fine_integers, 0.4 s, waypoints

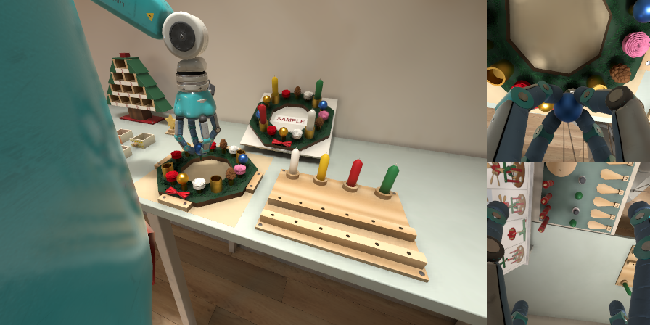R 520 -255 407, 0 0 -100, 0 100 0, 126, tips 0 -73 123, 72 0 123, 0 72 123, -72 0 123. L 274 482 103, 0 1 -100, 100 -3 0, 20, tips 0 16 123, 17 0 123, 0 -18 122, -17 0 123. Base. Head 57 31. Camera 125 75 314, 47 72 -51, 83 -55 0
52033,-25504,40670,8,-31404,-5,12610,0,-7263,12318,7240,0,12327,0,7240,12327,-7239,0,12327,27440,48193,10344,-22456,-21871,-38,2028,0,1577,12271,1658,0,12301,0,-1791,12248,-1687,0,12332,0,0,0,9881,5395

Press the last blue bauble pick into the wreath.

52040,-25527,40664,6,-31417,-7,12610,0,-7253,12323,7235,0,12329,0,7235,12329,-7235,0,12329,22324,59044,10273,-20186,-23983,-86,551,0,420,11699,-89,0,11357,0,-161,11401,162,0,11366,1,2,4,9871,5396
